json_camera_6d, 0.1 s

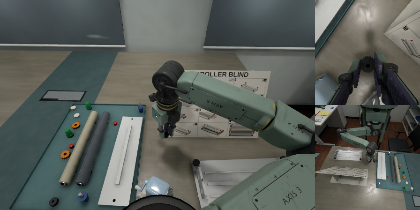R 30 102 569, 0 71 70, 79 -43 44, 21. Base. Head 2 45. Camera 1348, 0 -71 -70
{"arm": {"position": [0.030, 0.102, 0.569], "rotation": [-0.613, -0.554, 0.563, 0.790, -0.432, 0.436], "gripper": 0.021}, "base": [0.000, 0.000, 0.000], "head": [0.031, 0.780]}

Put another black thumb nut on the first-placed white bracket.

{"arm": {"position": [0.030, 0.102, 0.569], "rotation": [-0.613, -0.554, 0.563, 0.790, -0.431, 0.436], "gripper": 0.000}, "base": [-0.004, 0.000, -0.006], "head": [0.033, 0.781]}
